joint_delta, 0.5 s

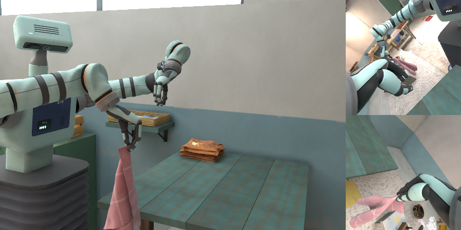R joints 84 70 -55 111 102 -88 69, 522 -175 1100, 0 0 -100, 94 34 0, 0, tips 12 35 106, 18 45 106, 3 41 107. L joints 91 59 -47 88 154 -106 -4, 476 126 1183, 0 -1 -100, 7 100 -1, 19, tips 13 -23 105, 18 -55 105, 3 -55 105. Torso joints 248. Base. Camera 944 -900 1324, -38 91 -16, 92 39 3

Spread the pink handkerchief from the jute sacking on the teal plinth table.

R503502501501505497501501t502514496i499493498m501495497 L504502500501503499503499t500501500i500501500m500500500 T498 B500500500
